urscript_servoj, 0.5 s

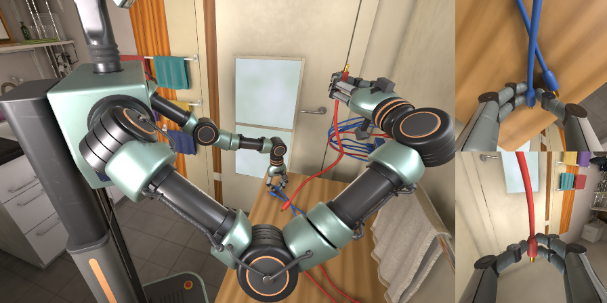R joints 42 35 91 122 -75 -138, 572 -211 1389, 21 97 14, -98 22 0, 9, tips 0 -12 143, 12 14 146, -12 15 146. L joints 45 -12 32 -10 -72 8, 636 111 804, 10 0 -99, -99 6 -10, 9, tips 0 13 145, 12 -12 146, -12 -14 147. Torso joints 787. Base. Camera 137 -634 1523, 28 82 -51, 94 -33 -2
servoj([0.7400, 0.6096, 1.5816, 2.1329, -1.3129, -2.4045]) # right
rq_move(236) # right
set_thumb([0.000, -0.012, 0.143]) # right
set_index([0.012, 0.014, 0.146]) # right
set_middle([-0.012, 0.015, 0.146]) # right
servoj([0.7867, -0.2115, 0.5510, -0.1761, -1.2485, 0.1359]) # left
rq_move(237) # left
set_thumb([0.000, 0.013, 0.145]) # left
set_index([0.012, -0.012, 0.146]) # left
set_middle([-0.012, -0.014, 0.147]) # left
set_torso([0.787])
set_base([0.000, 0.000, 0.0000])

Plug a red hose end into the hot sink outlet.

rq_move(255) # right
set_thumb([0.000, 0.018, 0.124]) # right
set_index([0.012, -0.012, 0.133]) # right
set_middle([-0.012, -0.013, 0.132]) # right
servoj([0.8134, -0.2076, 0.4883, -0.1706, -1.2104, 0.1416]) # left
rq_move(255) # left
set_thumb([0.000, -0.012, 0.131]) # left
set_index([0.012, 0.008, 0.137]) # left
set_middle([-0.012, 0.009, 0.137]) # left
set_base([0.000, 0.000, -0.0004])
